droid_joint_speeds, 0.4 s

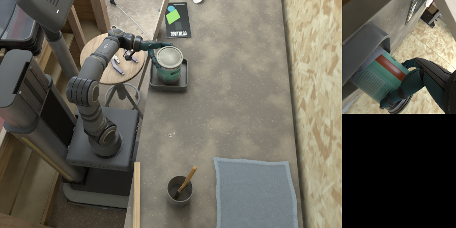R joints -56 -5 27 115 -81 82 27, 295 281 101, 75 -63 -19, 64 77 1, 81, tips 15 -13 102, 19 89 104, 5 91 105. Torso joints 241. Camera 365 -435 1015, -2 46 -89, 99 11 3

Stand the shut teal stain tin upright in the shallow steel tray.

[0.00, 0.01, 0.01, 0.00, -0.01, 0.00, 0.01, 0.07, -0.002, 0.000, 0.000, 0.000, -0.003, -0.002, 0.000, 0.000, 0.000, 0.000]
